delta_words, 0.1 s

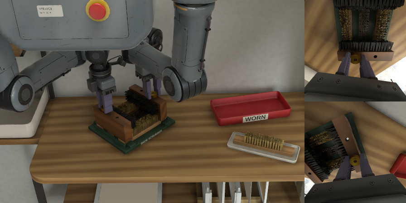R -43 870 1319, 0 100 0, 83 0 55, 28. L -199 870 1250, 0 100 0, 54 0 -84, 29. Base. Camera 985, -3 57 82, 100 5 0

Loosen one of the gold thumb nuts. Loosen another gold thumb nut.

R right 0 ccw 24 close 28 L right 0 ccw 24 close 29
